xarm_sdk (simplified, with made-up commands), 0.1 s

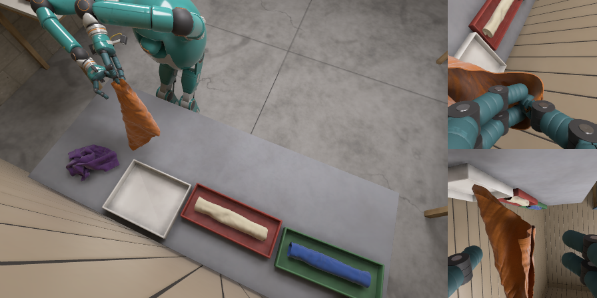R 499 12 209, 30 91 -28, -95 32 0, 75, tips 0 -46 146, 12 45 147, -12 45 147. L 588 224 478, 54 64 -54, 47 30 83, 0, tips 0 6 146, 12 -3 147, -12 -3 148. Base. Camera 940 769 1116, -39 -15 -91, -42 91 2
right.set_servo_cartesian([499.0, 11.9, 208.7, 179.2, 73.8, -109.4])
right.set_gripper_position(503)
right.move_thumb(0.0, -46.5, 145.7)
right.move_index(11.5, 45.3, 147.1)
right.move_middle(-11.5, 45.3, 147.1)
left.set_servo_cartesian([587.6, 224.2, 478.4, 123.2, -7.7, 134.5])
left.set_gripper_position(0)
left.move_thumb(0.0, 5.6, 146.1)
left.move_index(11.5, -3.3, 147.0)
left.move_middle(-11.5, -3.1, 147.8)
base.move(0.0, 0.0, 0.0)

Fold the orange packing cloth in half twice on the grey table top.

right.set_servo_cartesian([508.2, 9.3, 212.6, 178.9, 73.3, -106.1])
right.set_gripper_position(455)
right.move_thumb(0.0, -40.5, 145.7)
right.move_index(11.5, 40.3, 147.1)
right.move_middle(-11.5, 40.3, 147.1)
left.set_servo_cartesian([587.5, 224.5, 478.7, 123.2, -7.7, 134.5])
left.move_thumb(0.0, -9.5, 138.7)
left.move_index(11.5, 8.9, 141.4)
left.move_middle(-11.5, 9.7, 141.4)
base.move(0.0, -0.2, 0.0)
